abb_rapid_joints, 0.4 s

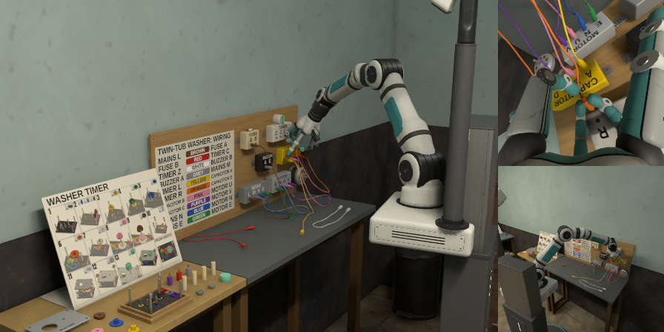R joints 43 34 79 28 41 -51, 653 -445 234, 56 -10 -82, 81 -14 57, 19, tips 0 -17 132, 112 -36 130, 11 14 133, -11 14 133, -112 -36 130. Torso joints 643. Base. Camera -255 1889 721, 42 -88 -22, -90 -43 0
MoveAbsJ [43.0,33.7,79.0,28.4,40.9,-50.8], vmax, fine, tool0;
g_MoveTo 18.9;
Set_thumb [0.0,-16.8,132.4];
Set_index [112.5,-36.2,129.7];
Set_middle [11.2,13.7,133.1];
Set_ring [-11.1,13.9,133.3];
Set_little [-111.7,-36.2,130.3];
Set_torso [643.5];
Set_base [0.0,0.0,0.0];

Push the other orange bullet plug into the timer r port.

MoveAbsJ [43.8,32.0,79.9,29.8,40.9,-52.4], vmax, fine, tool0;
g_MoveTo 3.2;
Set_thumb [0.0,-16.1,132.0];
Set_index [112.9,-36.3,129.5];
Set_middle [-2.1,12.8,127.4];
Set_ring [3.1,11.7,126.2];
Set_little [-113.2,-36.6,128.9];
Set_base [0.1,-0.1,0.0];
